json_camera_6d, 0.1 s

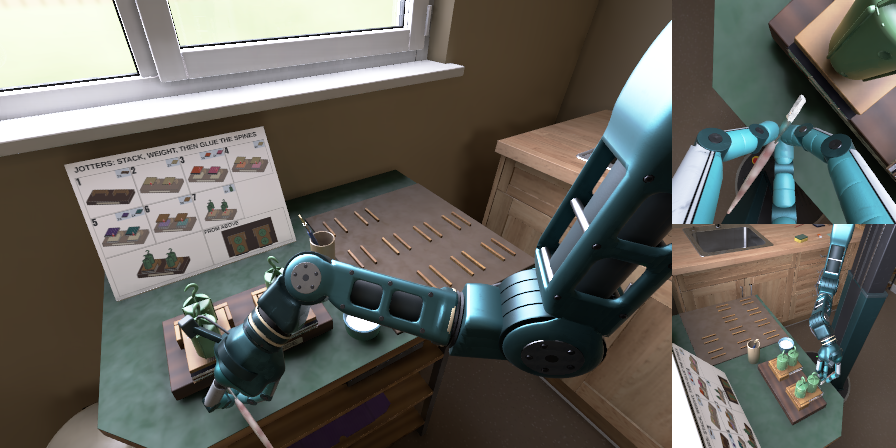R -151 261 515, -33 75 58, 65 -27 71, 1, tips 0 -14 151, 4 2 152, -6 4 152. Base. Camera 551, -2 -81 -59
{"arm": {"position": [-0.151, 0.261, 0.515], "rotation": [-0.684, -0.610, 0.400, 0.653, -0.268, 0.709], "gripper": 0.001, "thumb": [0.000, -0.014, 0.151], "index": [0.004, 0.002, 0.152], "middle": [-0.006, 0.004, 0.152]}, "base": [0.000, 0.000, 0.000]}

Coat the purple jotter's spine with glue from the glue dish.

{"arm": {"position": [-0.187, 0.267, 0.510], "rotation": [-0.672, -0.614, 0.414, 0.665, -0.254, 0.702], "gripper": 0.010, "thumb": [0.000, 0.002, 0.142], "index": [-0.018, -0.010, 0.135], "middle": [0.016, -0.009, 0.135]}, "base": [0.000, 0.000, 0.000]}
